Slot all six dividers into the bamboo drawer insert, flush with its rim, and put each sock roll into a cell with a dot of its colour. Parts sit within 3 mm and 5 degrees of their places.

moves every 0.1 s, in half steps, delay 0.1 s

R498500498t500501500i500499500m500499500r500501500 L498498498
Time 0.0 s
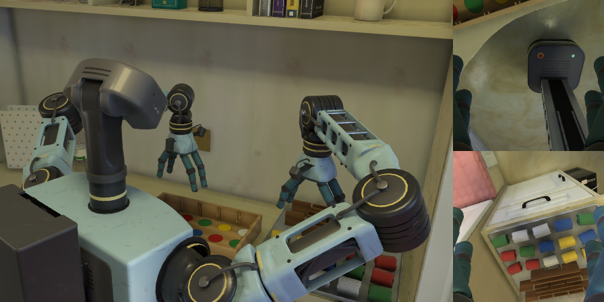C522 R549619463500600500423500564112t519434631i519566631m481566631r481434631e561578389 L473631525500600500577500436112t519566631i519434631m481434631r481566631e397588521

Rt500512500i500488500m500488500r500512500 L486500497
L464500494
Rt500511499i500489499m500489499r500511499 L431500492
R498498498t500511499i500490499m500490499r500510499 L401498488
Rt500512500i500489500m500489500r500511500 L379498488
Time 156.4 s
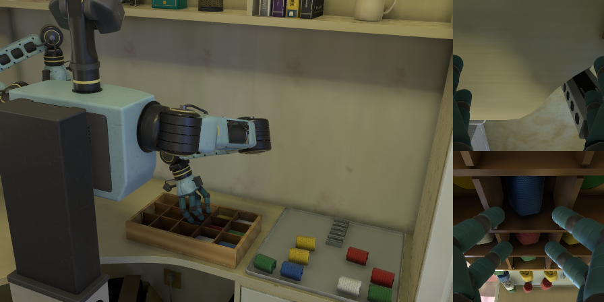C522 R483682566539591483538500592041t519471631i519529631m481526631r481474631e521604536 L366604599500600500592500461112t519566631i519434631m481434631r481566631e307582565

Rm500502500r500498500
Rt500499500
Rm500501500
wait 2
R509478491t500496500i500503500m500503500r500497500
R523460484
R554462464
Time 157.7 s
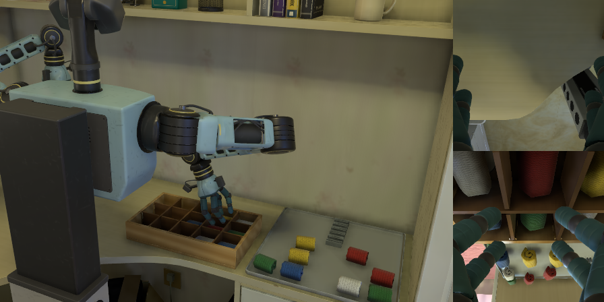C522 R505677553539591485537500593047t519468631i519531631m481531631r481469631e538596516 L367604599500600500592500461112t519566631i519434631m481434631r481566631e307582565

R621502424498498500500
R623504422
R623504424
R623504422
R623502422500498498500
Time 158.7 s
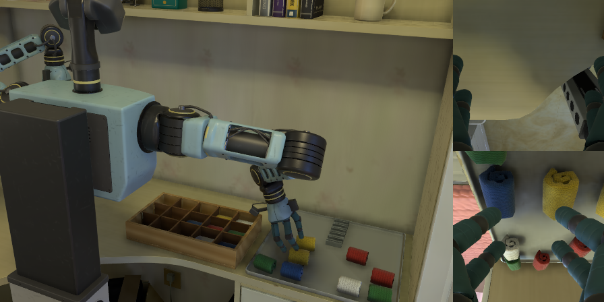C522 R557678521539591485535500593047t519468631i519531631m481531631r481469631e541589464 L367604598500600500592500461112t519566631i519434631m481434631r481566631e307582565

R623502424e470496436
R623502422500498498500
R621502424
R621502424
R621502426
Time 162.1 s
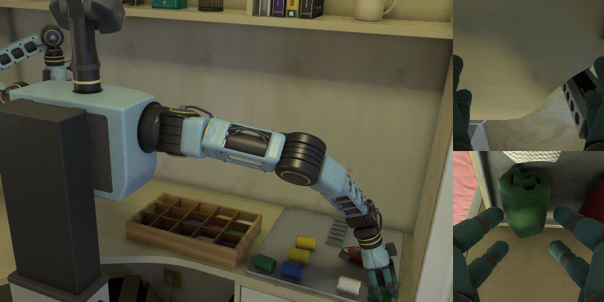C522 R611690491540591486532501595042t519471631i519529631m481526631r481474631e541590465 L367604598500600500592500461112t519566631i519434631m481434631r481566631e307582565

Rt500510498i500485497m500490498r500510498
Rt500510498i500485497m500493499
Rt500510498
hold
hold
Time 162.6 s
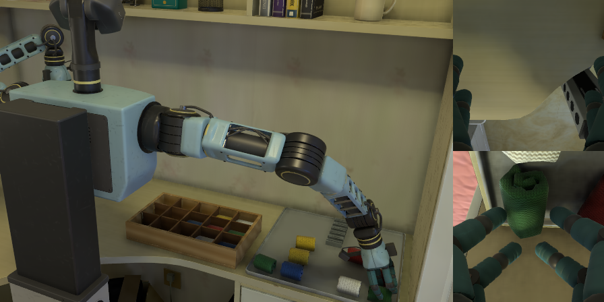C522 R611690491540591486532501595035t519474630i519526631m481513628r481486628e541590465 L367604598500600500592500461112t519566631i519434631m481434631r481566631e307582565

hold
R498476498
R498450498
R498414498
R492392503
R467398522
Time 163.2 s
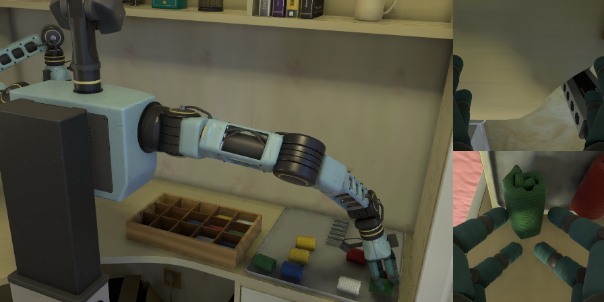C522 R610681491540591486532500595034t519475630i519525631m481513628r481486628e539589460 L367604598500600500592500461112t519566631i519434631m481434631r481566631e307582565

R439420544
R414452566500502500500e482498473
R399476577t500510498i500485496m500498499r500503499
R391490581
R387496584500502500500
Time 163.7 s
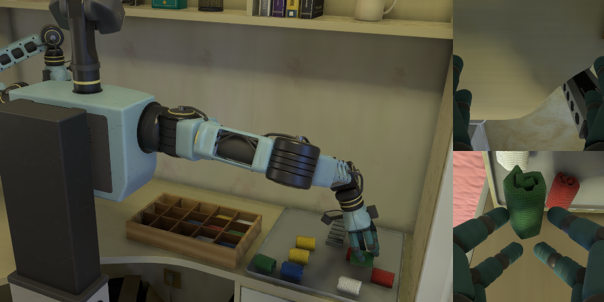C522 R594668503540591486532500595032t519476630i519524631m481512627r481488627e535587452 L367604598500600500592500461112t519566631i519434631m481434631r481566631e307582565

R385498584
R385500584
R385500584500502502500
R385500584
R385498584500504502500
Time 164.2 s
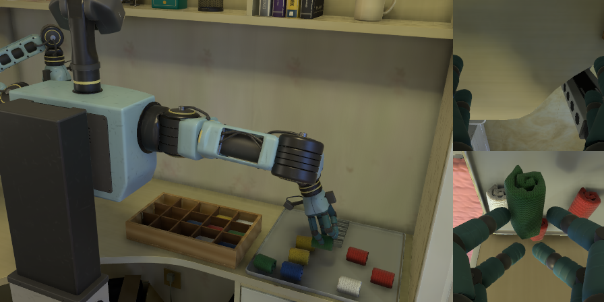C522 R571668521540590485534500594031t519477630i519524631m481511627r481489627e539587460 L367604599500600500592500461112t519566631i519434631m481434631r481566631e307582565

R387498584
R387498584
R387498582e523508603
R387498582502502500500
R389498581
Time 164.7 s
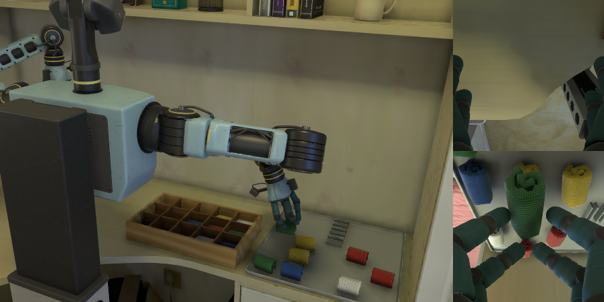C522 R547668539540590485535500594030t519477630i519523631m481511627r481489627e545590479 L367604599500600500592500461112t519566631i519434631m481434631r481566631e307582565

R389498581
R387498582500502502500
R387498582e478514630
R389498581500502502500e468514628
R389498583e456512629
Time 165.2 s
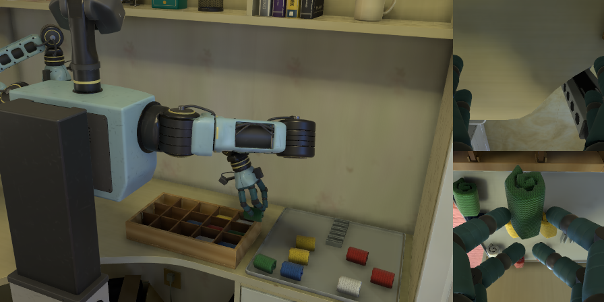C522 R524668557540590484537500593030t519477630i519523631m481511627r481489627e542592505 L367604599500600500592500461112t519566631i519434631m481434631r481566631e307582565

R389498581502502500500
R389496581
R389496581
R393498579500502502500
R401498573e422516587
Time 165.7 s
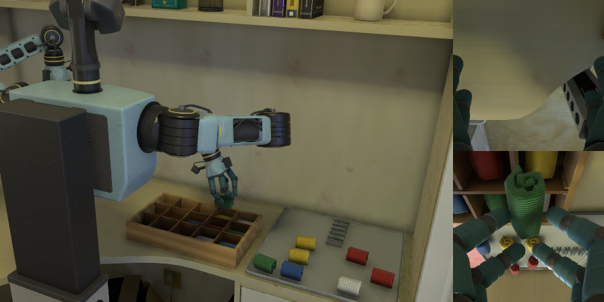C522 R501667575540590483538500593030t519477630i519523631m481511627r481489627e529596530 L367604599500600500592500461112t519566631i519434631m481434631r481566631e307582565

R421504555e434508566
R446510538
R471516520
R487518509
R496514502
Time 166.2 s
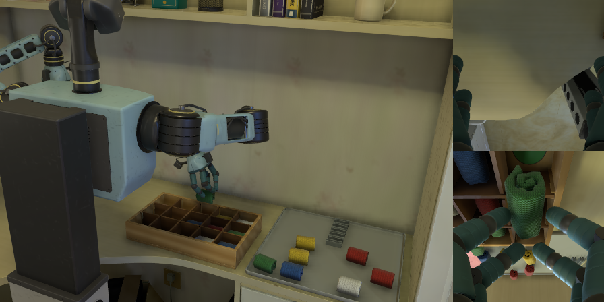C522 R489669583539590483539501592030t519477630i519523631m481511627r481489627e519598539 L366604599500600500592500461112t519566631i519434631m481434631r481566631e307582565

hold
R500502498502500500500
hold
hold
hold
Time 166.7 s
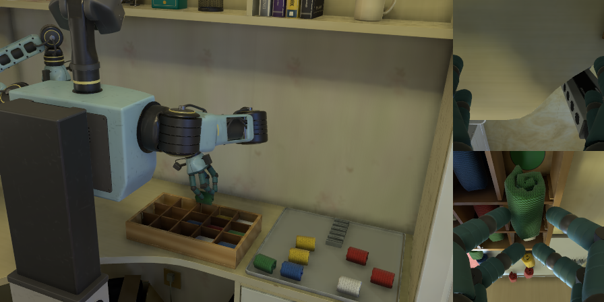C522 R489670583539590484539500592030t519477630i519523631m481511627r481489627e519599540 L366604599500600500592500461112t519566631i519434631m481434631r481566631e307582565

hold
hold
R506500496
hold
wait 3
R500516498
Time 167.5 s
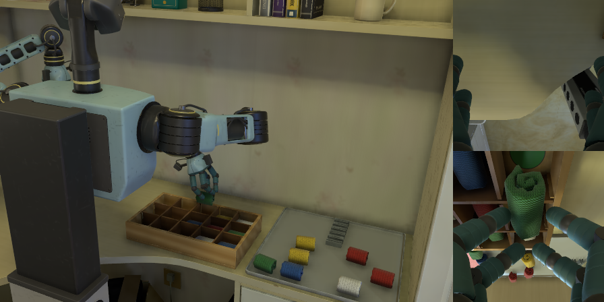C522 R490671583539591484539500592030t519477630i519523631m481511627r481489627e519599539 L367604599500600500592500461112t519566631i519434631m481434631r481566631e307582565

R500534498
R500548496
R500550498
R500544496
R502534498t500506499i500489497
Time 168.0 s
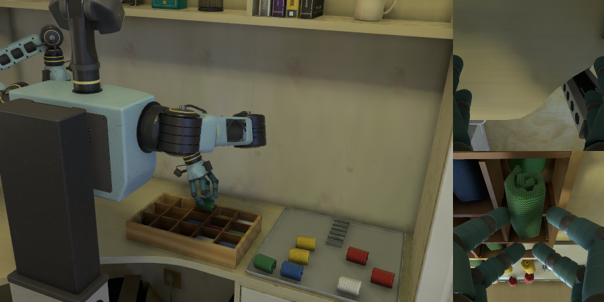C522 R490678583539590483539500592030t519477630i519523631m481511627r481489627e517603540 L367604599500600500592500461112t519566631i519434631m481434631r481566631e307582565

R502522498t500502500i500496499
Rt500499500i500501500m500501500r500499500
Rt500497499i500503500m500503500r500497500
Rt500495500i500505500m500506501r500494501
Rt500494500i500505500m500512502r500488502
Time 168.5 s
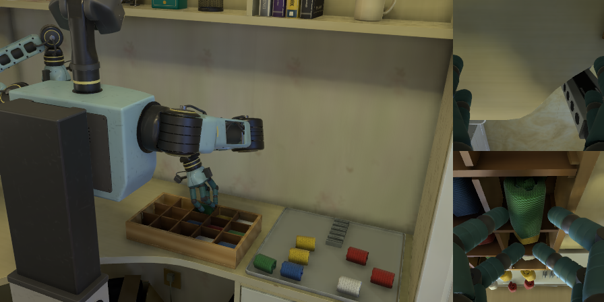C522 R490682583539590484539500592036t519474630i519526631m481513627r481487627e517604540 L367604599500600500592500461112t519566631i519434631m481434631r481566631e307582565

Rt500497501i500503500m500513503r500487503
Rt500500501m500511503r500489503
Rm500507502r500493502
Rr500496501
hold
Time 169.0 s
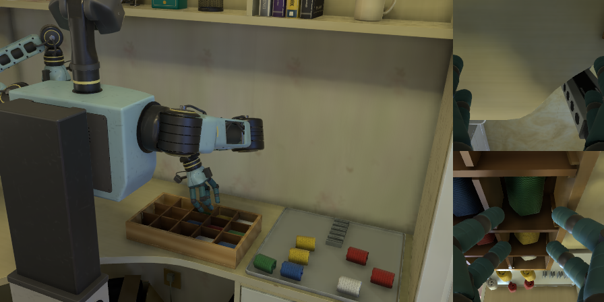C522 R490682583539591484539500592041t519471631i519529631m481528631r481473631e517604540 L366604599500600500592500461112t519566631i519434631m481434631r481566631e307582565

hold
R510478493t500497499i500504500m500504500r500496500
R523462486500498500500
R558464472500496500500t500498500
R593478458500492500500i500501500e568470443
R619494446500490500500e577472425
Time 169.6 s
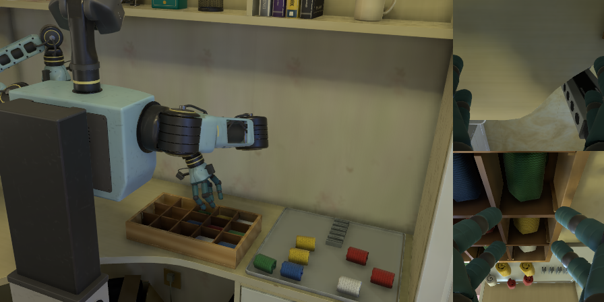C522 R495677581539591485537500593047t519469631i519532631m481531631r481469631e524601534 L366605599500600500592500461112t519566631i519434631m481434631r481566631e307582565

R628502441500490500500e575476415
R630504441498490500500e568478409
R630506441498490500500e560478406
R630506441500490500500e552478404
R630506441500490500500
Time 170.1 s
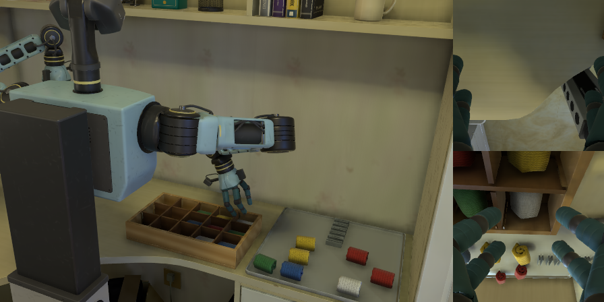C522 R522678569540591487530500595047t519469631i519532631m481531631r481468631e538596515 L367604599500600500592500461112t519566631i519434631m481434631r481566631e307582565

R630506441500490500500
R630506439500490498500
R630506441500490498500
R625506444500490498500
R605504451
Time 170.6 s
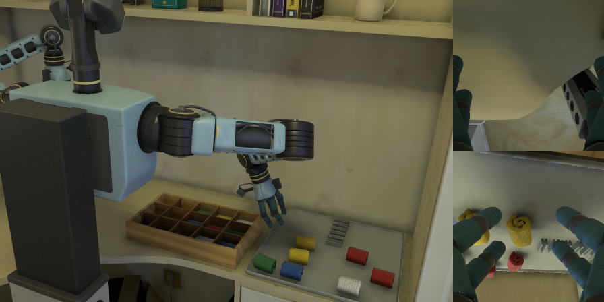C522 R549679557541591491523500597047t519469631i519532631m481532631r481468631e544593496 L367604598500600500592500461112t519566631i519434631m481434631r481566631e307582565

R582502461500494500500
R549500477
R523500488
hold
R502498498500500498500
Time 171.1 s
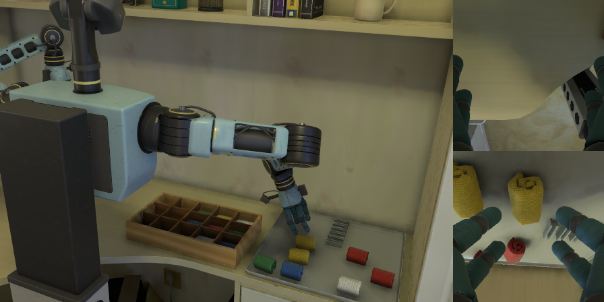C522 R563680551541591492519500598047t519469631i519532631m481532631r481468631e545592489 L367604598500600500592500461112t519566631i519434631m481434631r481566631e307582565

R500498498
hold
R506506498
R518516495e500496506
R530530494
